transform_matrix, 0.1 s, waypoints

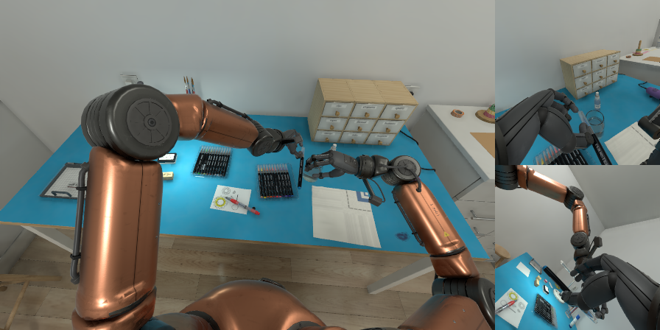R 450 -149 988, 10 75 -65, 9 64 76, 27, tips 12 19 104, 20 59 106, 6 60 105, -8 34 55. L 548 -131 972, -5 -67 -74, -99 13 -5, 13, tips 14 -21 90, 14 -57 91, 5 -37 57, -9 -35 51. Camera 58 6 1458, 65 5 -76, 8 -100 0
right matrix: -0.990 0.095 0.102 0.450 0.139 0.644 0.753 -0.149 0.005 0.759 -0.650 0.988; gripper: 0.027; thumb: 0.012 0.019 0.104; index: 0.020 0.059 0.106; middle: 0.006 0.060 0.105; ring: -0.008 0.034 0.055
left matrix: -0.130 -0.990 -0.053 0.548 -0.735 0.132 -0.665 -0.131 0.666 -0.048 -0.745 0.972; gripper: 0.013; thumb: 0.014 -0.021 0.090; index: 0.014 -0.057 0.091; middle: 0.005 -0.037 0.057; ring: -0.009 -0.035 0.051

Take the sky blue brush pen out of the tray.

right matrix: -0.991 0.091 0.098 0.450 0.134 0.654 0.745 -0.148 0.004 0.751 -0.660 0.987; thumb: 0.012 0.020 0.104; index: 0.020 0.059 0.105
left matrix: -0.129 -0.991 -0.044 0.548 -0.739 0.126 -0.661 -0.131 0.661 -0.053 -0.749 0.971; gripper: 0.010; thumb: 0.014 -0.024 0.090; index: 0.015 -0.054 0.091; ring: -0.009 -0.035 0.050
